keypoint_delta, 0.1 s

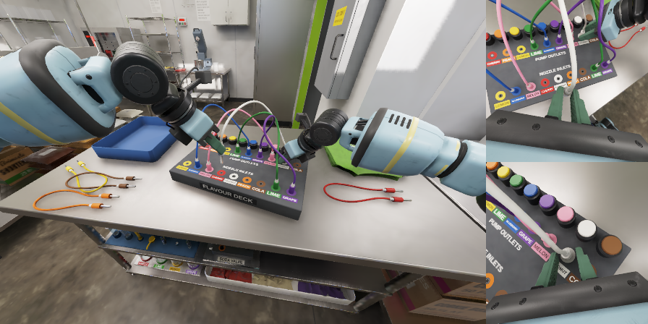R 156 344 473, -26 82 50, 88 -1 47, 32. L -62 215 345, 43 83 35, 62 0 -78, 14. Base. Head 0 37. Camera 1285, 0 60 80, 100 0 0

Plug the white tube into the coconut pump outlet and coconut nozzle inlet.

R502491494 L500500500491500510508500489 E499500
